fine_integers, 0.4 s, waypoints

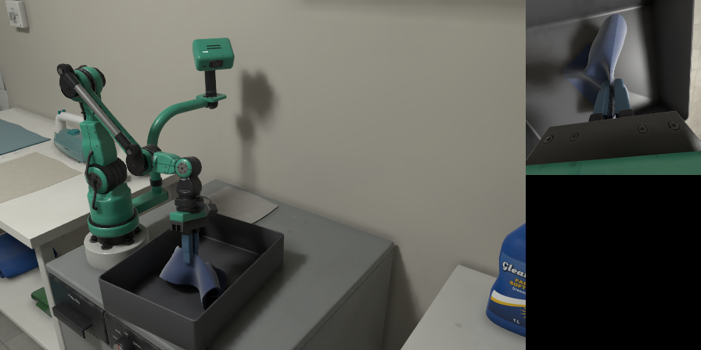R 247 5 90, 20 -26 -95, 5 -96 27, 4. Camera 849 -525 638, -56 71 -42, 79 61 -1
24670,464,9030,28574,1057,2816,446

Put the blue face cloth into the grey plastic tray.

25266,-3369,6972,27755,-509,2557,0
